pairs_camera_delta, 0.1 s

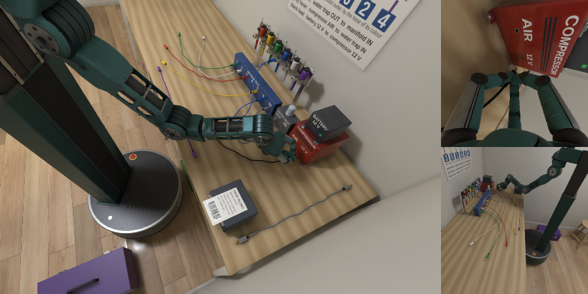R 264 27 750, 79 38 49, 51 4 -86, 0, tips 0 -10 149, 0 0 145, -9 5 150. Base. Camera 1432, 9 -54 -84

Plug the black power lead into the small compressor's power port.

position x=+9 y=-4 z=+4 rotation rx=+0.0 ry=-0.3 rz=-0.4 grip=+40 thumb thumb_x=+0 thumb_y=+30 thumb_z=-23 index index_x=-28 index_y=-16 index_z=-31 middle middle_x=+38 middle_y=-22 middle_z=-41 | base forward=+0 left=+0 turn_left=+0.0
